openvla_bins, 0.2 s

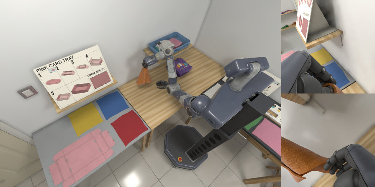R 171 -82 1397, -99 9 -5, -11 -83 55, 35, tips 15 22 124, 21 72 125, 4 71 125, -13 72 122, -28 74 109. L 32 -252 1209, -38 27 88, 87 -22 44, 0, tips 13 -38 125, 21 -50 126, 4 -50 126, -13 -47 122, -27 -49 110. Base. Camera 1225, 2 -58 -81

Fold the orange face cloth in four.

110 129 131 127 121 144 91 128 128 128 128 128 128 128 128 128 128 127 128 128 128 128 128 128 128 128 128 128 0 128 128 128 128 128 128 128 128 128 128 128 128 128 128 128 128 128 128
